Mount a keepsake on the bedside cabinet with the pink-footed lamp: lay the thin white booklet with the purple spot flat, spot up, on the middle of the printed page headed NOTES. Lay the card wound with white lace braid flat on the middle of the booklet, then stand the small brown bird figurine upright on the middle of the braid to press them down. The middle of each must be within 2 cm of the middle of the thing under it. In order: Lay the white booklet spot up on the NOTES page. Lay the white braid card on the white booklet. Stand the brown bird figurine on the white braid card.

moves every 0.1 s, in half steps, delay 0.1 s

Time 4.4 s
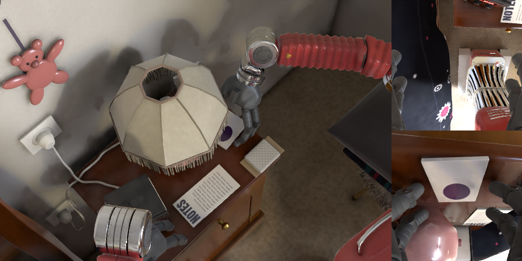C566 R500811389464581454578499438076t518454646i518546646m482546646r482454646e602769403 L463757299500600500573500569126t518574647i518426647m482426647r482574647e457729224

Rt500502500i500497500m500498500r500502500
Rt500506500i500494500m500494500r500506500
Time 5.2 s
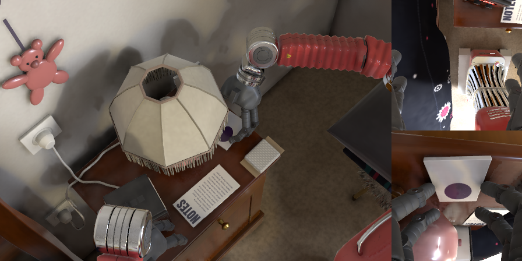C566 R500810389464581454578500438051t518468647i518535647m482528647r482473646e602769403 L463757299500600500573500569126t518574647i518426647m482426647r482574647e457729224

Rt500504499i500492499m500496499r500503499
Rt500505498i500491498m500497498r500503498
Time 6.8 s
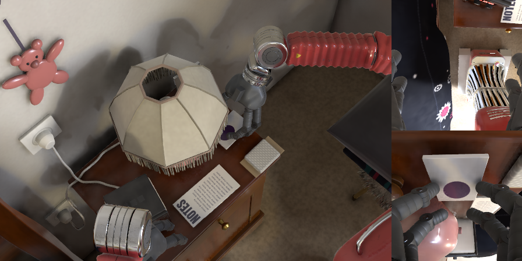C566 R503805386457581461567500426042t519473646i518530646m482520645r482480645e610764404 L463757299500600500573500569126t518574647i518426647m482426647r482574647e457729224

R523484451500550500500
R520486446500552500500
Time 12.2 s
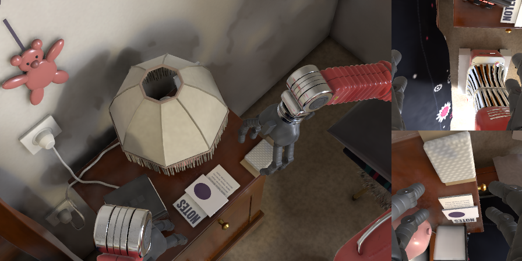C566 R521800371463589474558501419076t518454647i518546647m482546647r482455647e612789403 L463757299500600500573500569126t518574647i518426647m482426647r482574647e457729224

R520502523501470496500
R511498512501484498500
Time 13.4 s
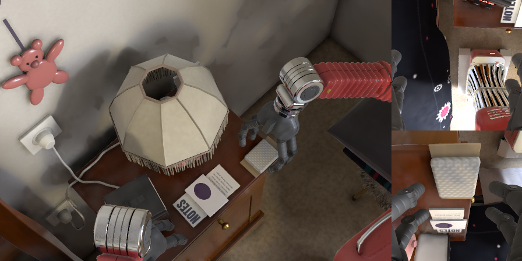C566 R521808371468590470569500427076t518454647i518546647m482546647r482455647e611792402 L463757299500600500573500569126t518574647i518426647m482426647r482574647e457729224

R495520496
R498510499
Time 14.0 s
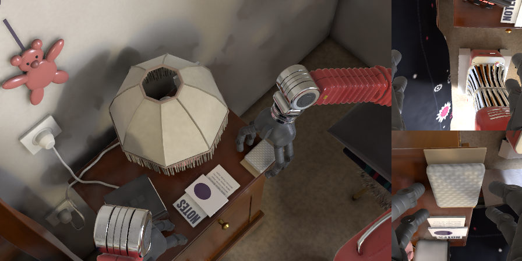C566 R520811371468590470569500427076t518454647i518546647m482546647r482455647e612794401 L463757299500600500573500569126t518574647i518426647m482426647r482574647e457729224

Rt500507500i500493500m500493500r500507500
Rt500510500i500490500m500490500r500510500
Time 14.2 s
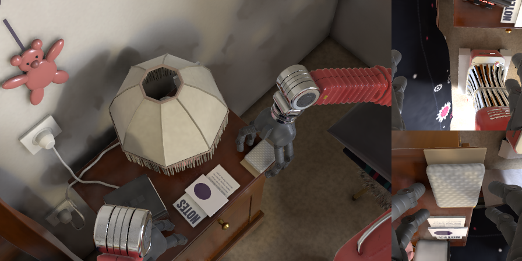C566 R520811371468590470569500427070t518458647i518543647m482543647r482458647e612794401 L463757299500600500573500569126t518574647i518426647m482426647r482574647e457729224

Rt500511500i500489500m500489500r500511500
Rt500511500i500489500m500489500r500511500
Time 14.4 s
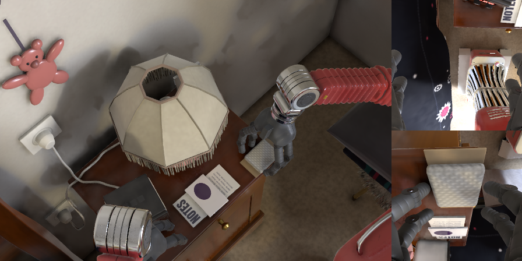C566 R520811371468590470569500427057t518464647i518537647m482537647r482464647e612794401 L463757299500600500573500569126t518574647i518426647m482426647r482574647e457729224

Rt500502499i500496499m500497499r500503499
Rt500505498i500490498m500493498r500507498
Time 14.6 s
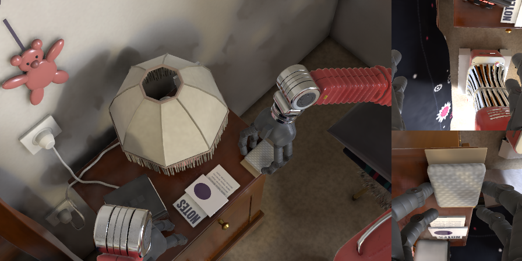C566 R520811371468590470569500427055t518466647i518536647m482532647r482469646e612794401 L463757299500600500573500569126t518574647i518426647m482426647r482574647e457729224

Rt500510497i500483496m500488497r500511497
R503494500t500512497m500487497r500512497
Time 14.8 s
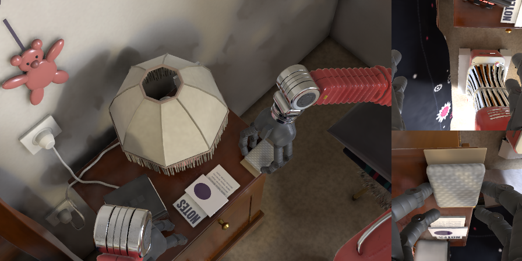C566 R520811371468590470569500427054t518465646i518535646m482527645r482474645e612794401 L463757299500600500573500569126t518574647i518426647m482426647r482574647e457729224

R503486500t500515497i500481496m500489497r500511497
R503478500i500480496m500493499r500507499
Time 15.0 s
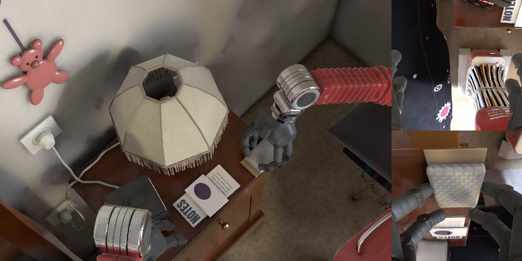C566 R520810371468590470569500427053t518466646i518535646m482519643r482481643e612793401 L463757299500600500573500569126t518574647i518426647m482426647r482574647e457729224

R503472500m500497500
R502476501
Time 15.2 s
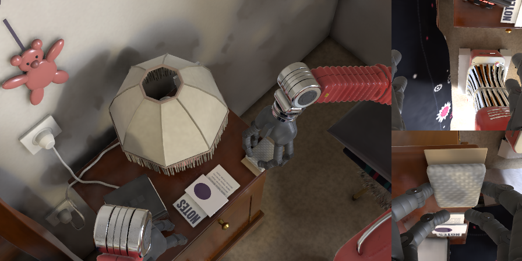C566 R521808371468590470569500427053t518466646i518535646m482516643r482484643e611792402 L463757299500600500573500569126t518574647i518426647m482426647r482574647e457729224

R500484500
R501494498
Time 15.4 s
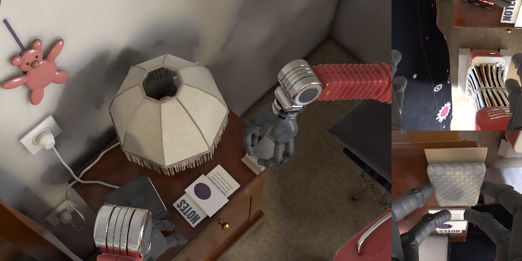C566 R520806371468590470569500427053t518466646i518535646m482516643r482485643e611791402 L463757299500600500573500569126t518574647i518426647m482426647r482574647e457729224

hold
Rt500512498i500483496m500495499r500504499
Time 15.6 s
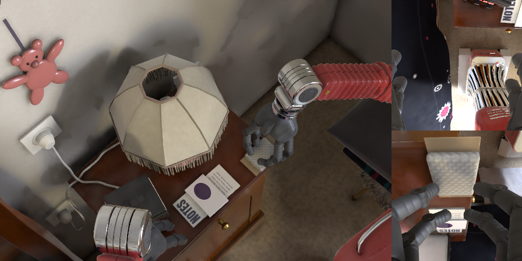C566 R521806371468590470569500427024t518479644i518519643m482516643r482485643e611792402 L463757299500600500573500569126t518574647i518426647m482426647r482574647e457729224

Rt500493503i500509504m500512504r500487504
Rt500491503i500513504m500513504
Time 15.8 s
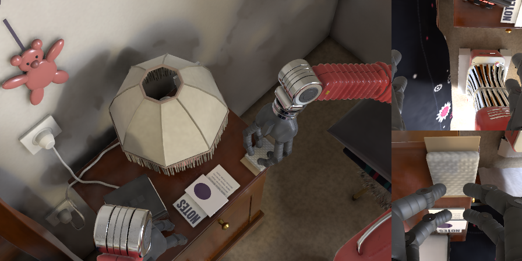C566 R521806371468590470569500427020t518480644i518516643m482516644r482484643e611792402 L463757299500600500573500569126t518574647i518426647m482426647r482574647e457729224

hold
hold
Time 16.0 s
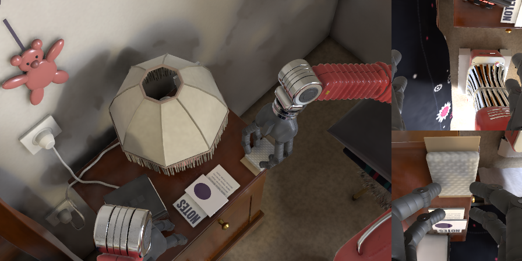C566 R521806371468590470569500427038t518473646i518526646m482526647r482474646e611792402 L463757299500600500573500569126t518574647i518426647m482426647r482574647e457729224

Rt500498500m500502500r500498500
Rt500495500i500505500m500505500r500495500
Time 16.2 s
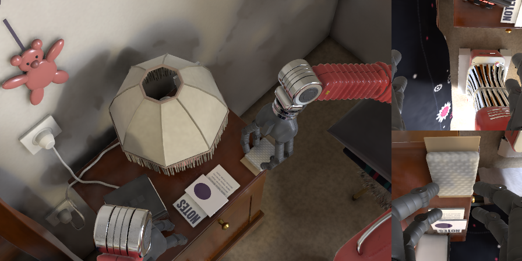C566 R521806371468590470569500427040t518472646i518528646m482528647r482472647e611792402 L463757299500600500573500569126t518574647i518426647m482426647r482574647e457729224

Rt500492500i500508500m500508500r500492500
Rt500490500i500511500m500510500r500490500
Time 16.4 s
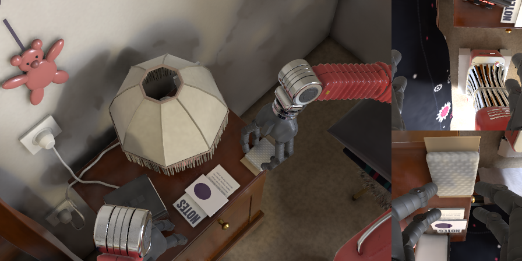C566 R521806371468590470569500427045t518469646i518530646m482530647r482470647e611792402 L463757299500600500573500569126t518574647i518426647m482426647r482574647e457729224

Rt500490500i500511500m500511500r500489500
Rt500492500i500509500m500509500r500491500
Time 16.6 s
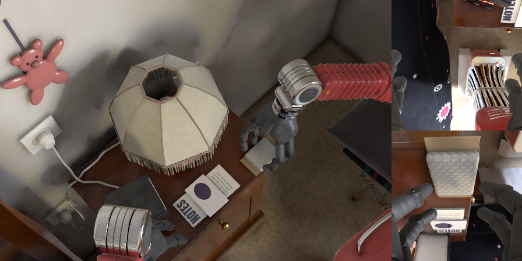C566 R521806371468590470569500427062t518461646i518538646m482538647r482462647e611792402 L463757299500600500573500569126t518574647i518426647m482426647r482574647e457729224

Rr500494500
hold
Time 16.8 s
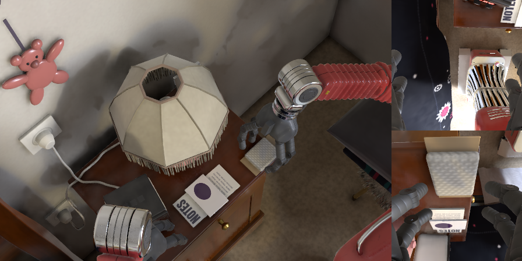C566 R521806371468590470569500427070t518457646i518543646m482543647r482457647e611792402 L463757299500600500573500569126t518574647i518426647m482426647r482574647e457729224

R500500500
R500510503500502500500
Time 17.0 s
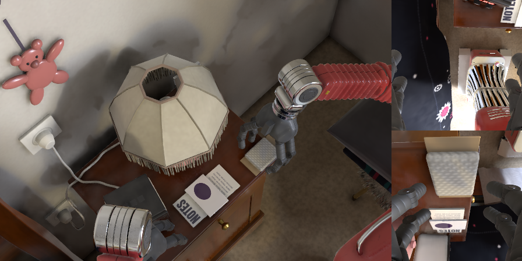C566 R521806371468590470569500427071t518456646i518543646m482543647r482457647e611792402 L463757299500600500573500569126t518574647i518426647m482426647r482574647e457729224

R499520504
R500520503
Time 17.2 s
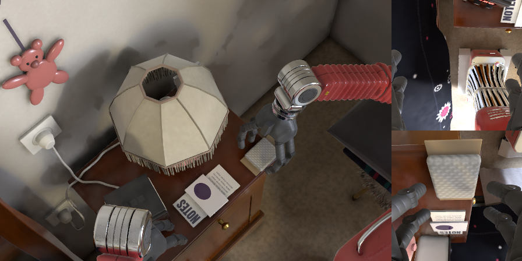C566 R520809372468590470568500427071t518456646i518543646m482543647r482456647e612793402 L463757299500600500573500569126t518574647i518426647m482426647r482574647e457729224

R500514500
R501506498
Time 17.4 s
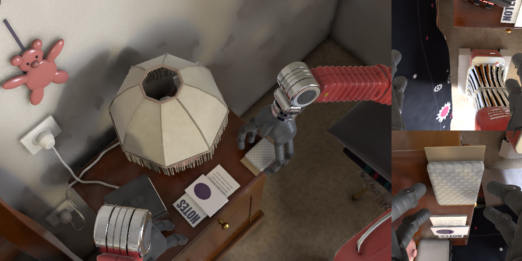C566 R520811372468590470568500427071t518456646i518543646m482543647r482456647e612794401 L463757299500600500573500569126t518574647i518426647m482426647r482574647e457729224

R501500498
hold
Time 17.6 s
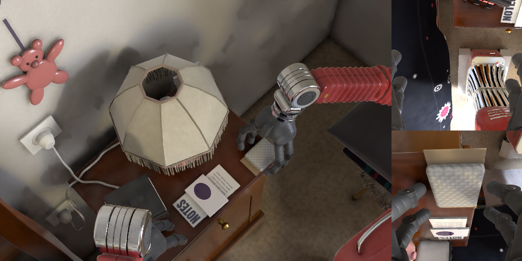C566 R520811372468590470568500427071t518456646i518543646m482543647r482456647e612794401 L463757299500600500573500569126t518574647i518426647m482426647r482574647e457729224

hold
Rt500502500i500498500m500498500r500502500
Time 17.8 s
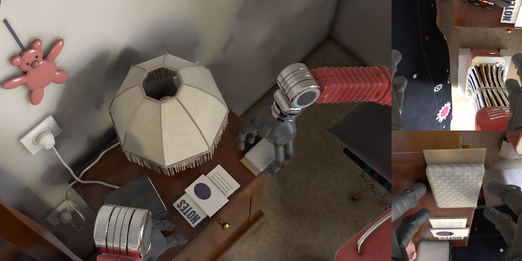C566 R520811372468590470568500427071t518456646i518543646m482543647r482456647e612794401 L463757299500600500573500569126t518574647i518426647m482426647r482574647e457729224

Rt500506500i500494500m500495500r500506500
Rt500509500i500491500m500491500r500509500
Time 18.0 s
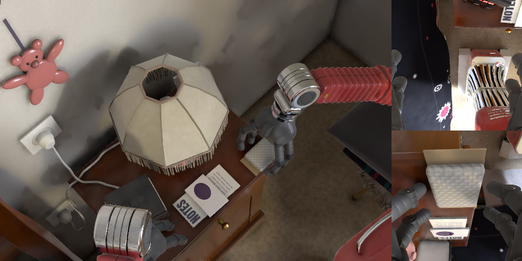C566 R520811372468590470568500427067t518458646i518541646m482542647r482458647e612794401 L463757299500600500573500569126t518574647i518426647m482426647r482574647e457729224

Rt500511500i500489500m500489500r500511500
Rt500507500i500493500m500493500r500507500
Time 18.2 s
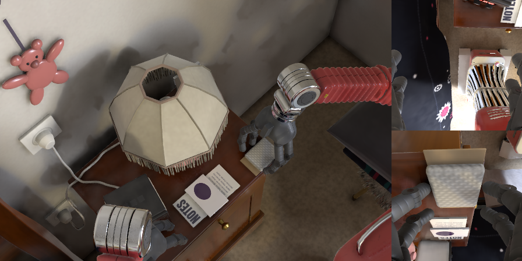C566 R520811372468590470568500427056t518464646i518536647m482535647r482465647e612794401 L463757299500600500573500569126t518574647i518426647m482426647r482574647e457729224

Rt500503499i500494499m500495499r500505499
Rt500507499i500487498m500491498r500509498
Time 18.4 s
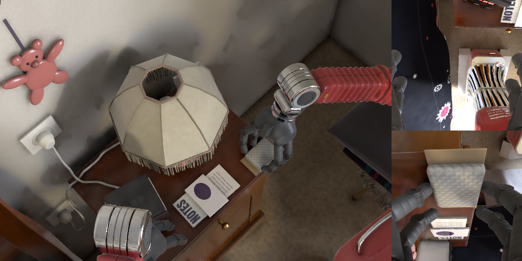C566 R520811372468590470568500427055t518465647i518536647m482532647r482468646e612794401 L463757299500600500573500569126t518574647i518426647m482426647r482574647e457729224

Rt500511497i500482496m500486496r500514496
Rm500489497r500511497
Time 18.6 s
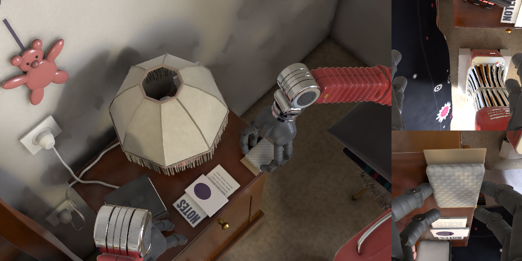C566 R520811372468590470568500427053t518465646i518534646m482525645r482475645e612794401 L463757299500600500573500569126t518574647i518426647m482426647r482574647e457729224

R501490498t500516497i500480496m500490498r500510498
R503482500
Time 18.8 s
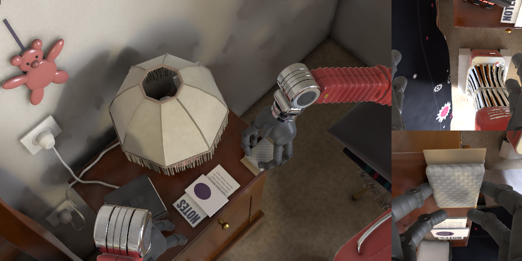C566 R520811372468590470568500427053t518465646i518534646m482519643r482481643e612794401 L463757299500600500573500569126t518574647i518426647m482426647r482574647e457729224

R502472501m500497500
R502470501t500514498r500501500
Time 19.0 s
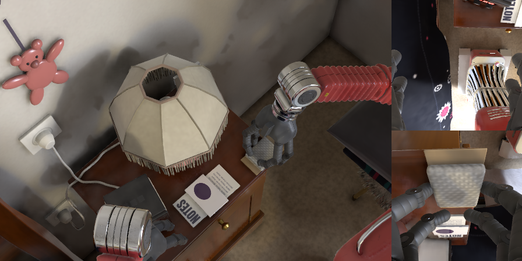C566 R521808372468590470568500427053t518466646i518535647m482516643r482485643e612793402 L463757299500600500573500569126t518574647i518426647m482426647r482574647e457729224

R502480501
R503492500
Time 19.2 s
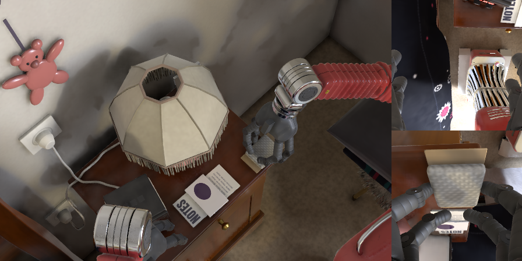C566 R521806372468590470568500427053t518466647i518535647m482516643r482485643e611792402 L463757299500600500573500569126t518574647i518426647m482426647r482574647e457729224

hold
hold
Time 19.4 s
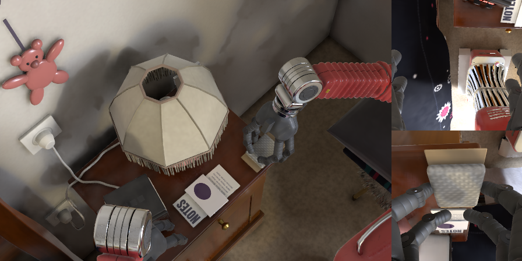C566 R521806372468590470568500427053t518466647i518535647m482516643r482485643e611791402 L463757299500600500573500569126t518574647i518426647m482426647r482574647e457729224

R494494492501510498500
R486492483501524498500
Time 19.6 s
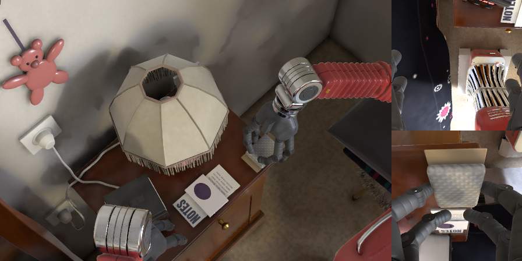C566 R521806372468590470567500426053t518466647i518535647m482516643r482485643e611791402 L463757299500600500573500569126t518574647i518426647m482426647r482574647e457729224

R477490472500536500500
R471488467502546501500
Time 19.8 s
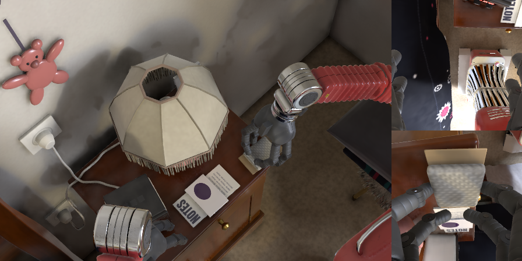C566 R518805369464590475556500417053t518466647i518535647m482516643r482485643e609791402 L463757299500600500573500569126t518574647i518426647m482426647r482574647e457729224

R463488463502552501500
R462488462500554500500
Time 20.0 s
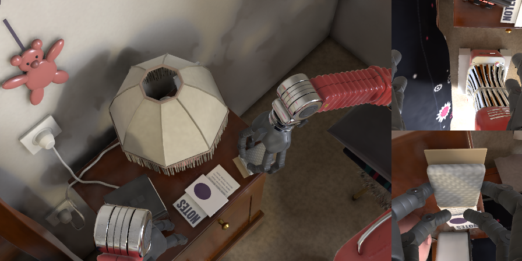C566 R514804366460590484539500408053t518466647i518535647m482516643r482485643e605790401 L463757299500600500573500569126t518574647i518426647m482426647r482574647e457729224

R460490463499556502500
R461492466499556502500
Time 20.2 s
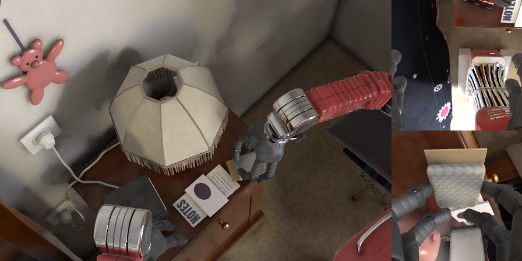C566 R509804362457590492519500402053t518466647i518535647m482516643r482485643e599789400 L463757299500600500573500569126t518574647i518426647m482426647r482574647e457729224

R459494468500556500500
R460494470500556500500
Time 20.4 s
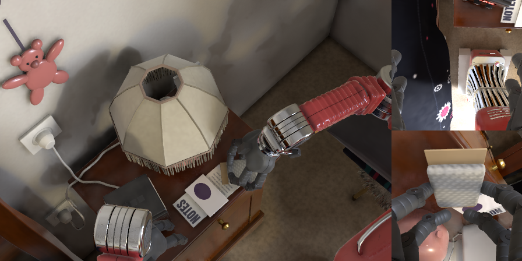C566 R505803359456590501498500400053t518466647i518535647m482516643r482485643e592787398 L463757299500600500573500569126t518574647i518426647m482426647r482574647e457729224

R458496472500556500500
R455498472500556500500
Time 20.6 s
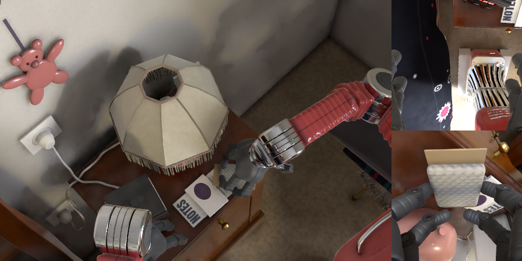C566 R500803356458590510477500403053t518466647i518535647m482516643r482485643e584786395 L463757299500600500573500569126t518574647i518426647m482426647r482574647e457729224

R456500475502556501500
R459502478502554501500
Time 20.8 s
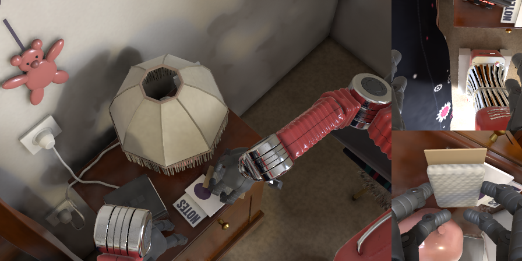C566 R495803354460590519458500409053t518466647i518535647m482516643r482485643e576784390 L463757299500600500573500569126t518574647i518426647m482426647r482574647e457729224

R462502480500550500500
R465504483500546500500
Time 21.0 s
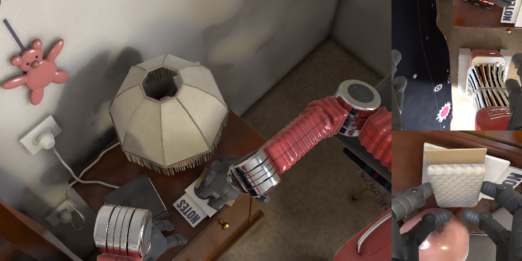C566 R492804352464590524445500416053t518466647i518535647m482516643r482485643e572784388 L463757299500600500573500569126t518574647i518426647m482426647r482574647e457729224

R472508486502536501500
R479512490502528501500e468512470
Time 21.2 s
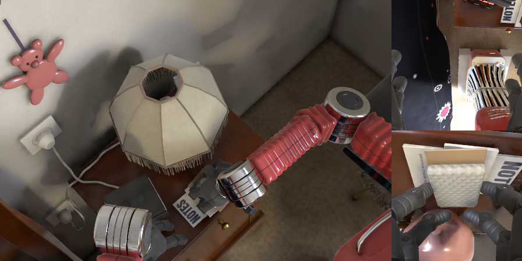C566 R488805351469590531430500428053t518466647i518535647m482516643r482485643e564783381 L463757299500600500573500569126t518574647i518426647m482426647r482574647e457729224

R490516494499516502500e483520480
R495516496e497520492
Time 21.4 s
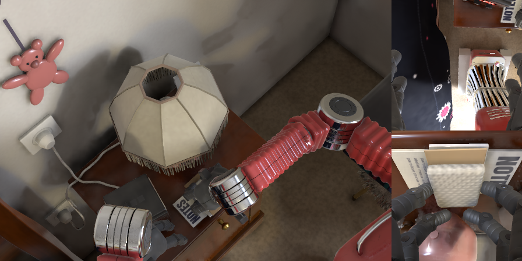C566 R486807350471590533425500433053t518466647i518535647m482516643r482485643e562785379 L463757299500600500573500569126t518574647i518426647m482426647r482574647e457729224

hold
R501500498
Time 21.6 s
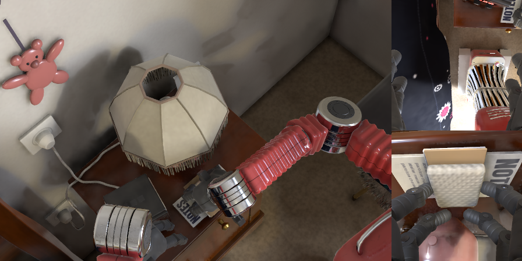C566 R486809350471590532425500433053t518466647i518535647m482516643r482485643e562786379 L463757299500600500573500569126t518574647i518426647m482426647r482574647e457729224

hold
hold
